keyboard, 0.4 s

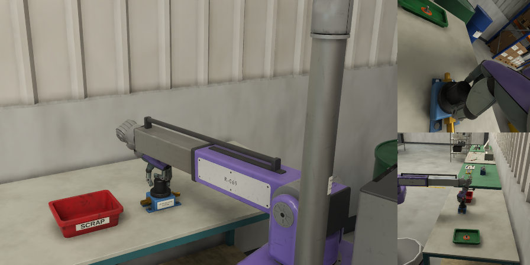R -132 670 1477, 0 100 0, 100 0 -7, 29, tips 15 10 122, 15 71 123, 7 37 87, -9 31 78, -18 32 70. Camera 759, 0 31 95, 100 -1 0

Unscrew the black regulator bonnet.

> s1 x24 thumb 3 35 -10 index 5 -35 -12 middle 0 -3 -6 ring 0 -2 -5 little 2 -2 -6
